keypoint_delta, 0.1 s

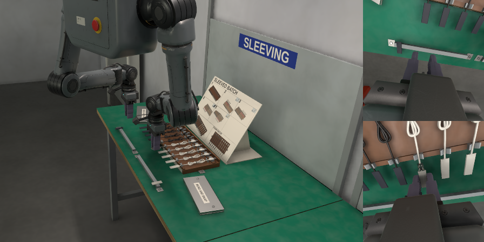R -86 770 1419, 0 100 0, 41 0 -91, 15. L -226 693 1588, 0 100 0, 41 0 -91, 23. Base. Camera 809, 2 41 91, 100 -4 0

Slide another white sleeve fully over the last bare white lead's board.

R508500504506500486493500513 L500500500 B500500500
